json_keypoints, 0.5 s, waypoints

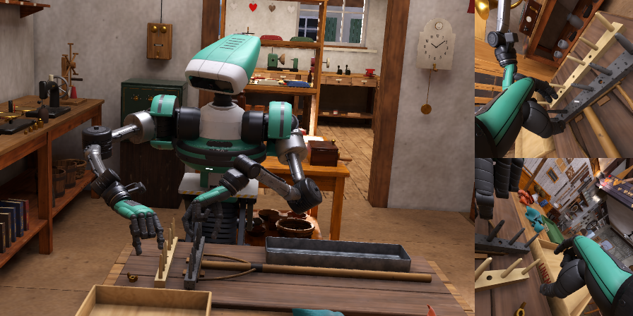R 701 -126 125, 33 28 -90, 52 75 42, 46, tips 15 6 125, 15 90 125, 6 43 74, -10 40 66, -22 39 60. L 569 -2 127, 40 -2 -92, -4 100 -4, 46, tips 15 -16 124, 24 -77 125, 6 -77 125, -10 -40 66, -22 -39 60. Base. Camera 2166 142 689, -98 -4 -21, -5 100 5
{"right": {"points": [661.1, -159.3, 233.8, 683.5, -150.9, 111.6, 717.8, -101.6, 139.2], "thumb": [15.4, 5.8, 124.7], "index": [14.9, 90.2, 125.4], "middle": [6.3, 43.4, 74.2], "ring": [-9.8, 40.4, 65.9], "little": [-21.5, 39.0, 59.5]}, "left": {"points": [520.9, 0.8, 236.4, 567.8, 31.2, 125.3, 570.7, -34.4, 127.9], "thumb": [15.1, -16.5, 124.5], "index": [23.6, -77.0, 125.2], "middle": [6.0, -77.4, 124.8], "ring": [-10.0, -40.2, 66.1], "little": [-21.5, -39.4, 59.7]}, "base": [0.0, 0.0, 0.000]}

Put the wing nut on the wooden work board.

{"right": {"points": [650.6, -169.0, 231.2, 685.6, -166.7, 113.9, 697.1, -121.9, 128.2], "thumb": [15.1, 20.0, 123.8], "index": [15.4, 72.8, 124.6], "middle": [6.3, 43.4, 74.3], "ring": [-9.8, 40.4, 66.0], "little": [-21.0, 39.0, 59.5]}, "left": {"points": [520.9, 0.7, 236.4, 567.8, 31.3, 125.2, 570.7, -34.5, 127.9], "thumb": [15.0, -16.5, 124.5], "index": [23.4, -77.7, 125.1], "middle": [6.0, -77.6, 124.8], "ring": [-10.0, -40.3, 65.5], "little": [-21.1, -39.4, 59.0]}}
